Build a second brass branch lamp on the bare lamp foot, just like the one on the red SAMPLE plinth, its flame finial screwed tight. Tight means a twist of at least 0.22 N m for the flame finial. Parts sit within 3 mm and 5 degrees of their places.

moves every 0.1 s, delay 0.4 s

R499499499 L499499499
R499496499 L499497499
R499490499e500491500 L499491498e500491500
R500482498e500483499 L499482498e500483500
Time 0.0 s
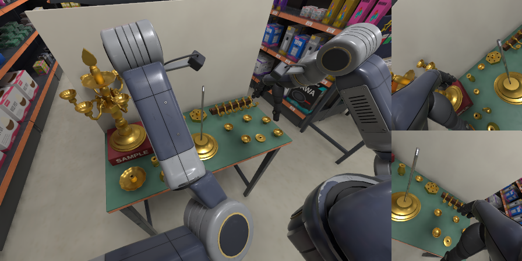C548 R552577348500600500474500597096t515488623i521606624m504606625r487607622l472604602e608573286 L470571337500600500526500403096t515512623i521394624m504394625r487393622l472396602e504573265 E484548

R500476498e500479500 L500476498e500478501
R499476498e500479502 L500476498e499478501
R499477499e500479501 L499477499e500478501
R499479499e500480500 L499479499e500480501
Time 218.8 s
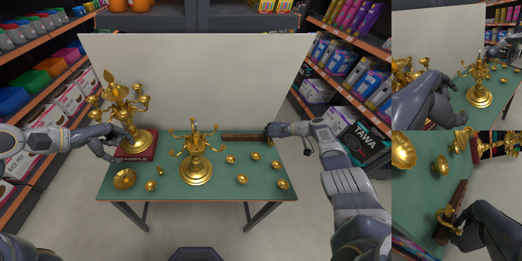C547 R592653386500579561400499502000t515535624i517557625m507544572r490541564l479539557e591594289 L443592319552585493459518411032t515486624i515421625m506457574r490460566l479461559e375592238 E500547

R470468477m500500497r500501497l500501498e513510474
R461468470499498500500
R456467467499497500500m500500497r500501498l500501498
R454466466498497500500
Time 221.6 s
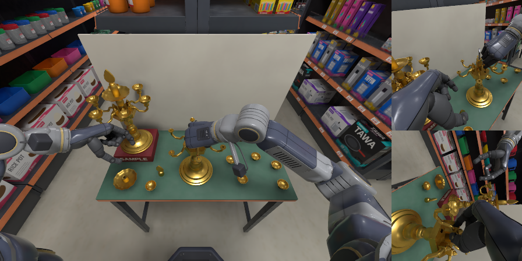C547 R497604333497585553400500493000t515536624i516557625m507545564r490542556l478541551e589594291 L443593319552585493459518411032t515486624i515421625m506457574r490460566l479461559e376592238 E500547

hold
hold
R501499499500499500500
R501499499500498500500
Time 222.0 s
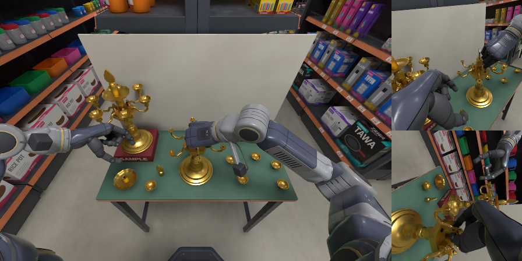C547 R497604334497585553400500493000t515536624i516557625m507545564r490542556l478541551e590595291 L443593319552585493459518411032t515486624i515421625m506457574r490460566l479461559e376592238 E500547

R501500500499498501500
R501500499499498501500
R501500499500498500500
R501499499500498500500
R500500499500498500500
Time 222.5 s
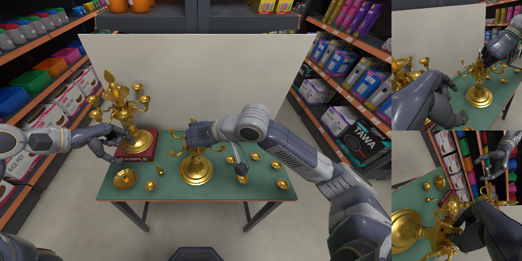C547 R497604334496585553400500491000t515536624i516557625m507545564r490542556l478541551e590595291 L443593319552585493459518411032t515486624i515421625m506457574r490460566l479461559e376592238 E500547

R501500499500498500500
R501501499
R501502500499499500500
R500504499
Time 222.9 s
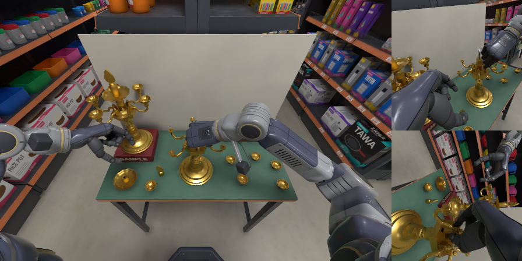C547 R497604334494585552401500488000t515536624i516557625m507545564r490542556l478541551e590595290 L443593319552585493459518411032t515486624i515421625m506457574r490460566l479461559e376592238 E500547

R500506499
R501506499
R501506499
hold
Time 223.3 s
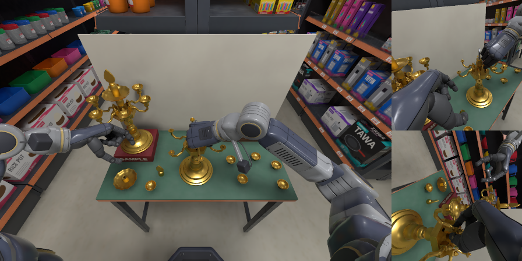C547 R497605334493585551401500486000t515536624i516557625m507545564r490542556l478541551e590595290 L443593319552585493459518411032t515486624i515421625m506457574r490460566l479461559e376592238 E500547

R501501499
hold
hold
hold
